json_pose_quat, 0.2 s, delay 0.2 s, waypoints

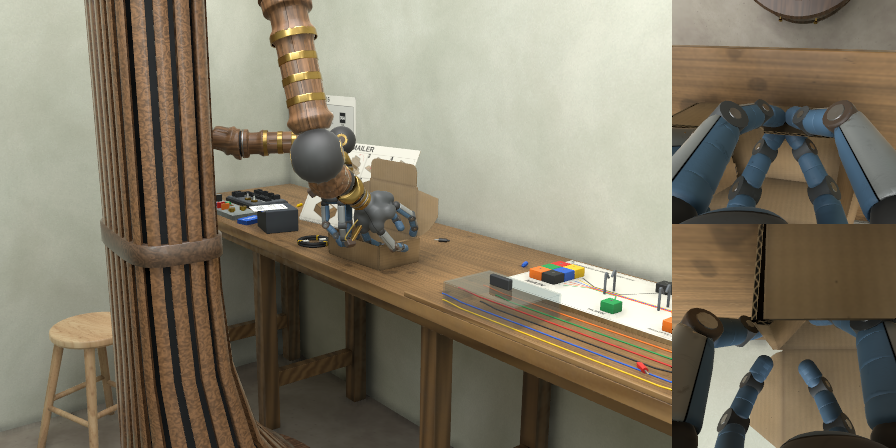R 544 -52 79, 75 7 -65, 39 75 54, 55, tips 0 -37 179, 51 -4 181, 0 38 178, -31 -1 181. L 444 69 56, -6 -18 -98, -75 65 -8, 3, tips 0 15 178, 13 2 176, 0 -8 177, -9 2 178. Base. Camera -645 -1663 594, 51 83 -23, 85 -52 -1
{"right": {"position": [0.544, -0.052, 0.079], "rotation": [0.377, 0.306, 0.856, 0.179], "gripper": 0.055, "thumb": [0.000, -0.037, 0.179], "index": [0.051, -0.004, 0.181], "middle": [0.000, 0.038, 0.178], "ring": [-0.031, -0.001, 0.181]}, "left": {"position": [0.444, 0.069, 0.056], "rotation": [0.062, 0.410, -0.907, 0.070], "gripper": 0.003, "thumb": [0.000, 0.015, 0.178], "index": [0.013, 0.002, 0.176], "middle": [0.000, -0.008, 0.177], "ring": [-0.009, 0.002, 0.178]}, "base": [0.000, 0.000, 0.000]}

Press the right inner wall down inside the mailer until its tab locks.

{"right": {"position": [0.537, -0.052, 0.069], "rotation": [0.266, 0.322, 0.901, 0.121], "gripper": 0.051, "thumb": [0.000, -0.035, 0.179], "index": [0.037, 0.000, 0.179], "middle": [0.000, 0.035, 0.179], "ring": [-0.034, 0.000, 0.179]}, "left": {"position": [0.444, 0.071, 0.050], "rotation": [0.068, 0.410, -0.907, 0.068], "gripper": 0.000, "thumb": [-0.004, -0.004, 0.167], "index": [0.002, -0.008, 0.170], "middle": [-0.003, 0.028, 0.146], "ring": [0.027, 0.010, 0.148]}, "base": [0.000, 0.001, 0.000]}
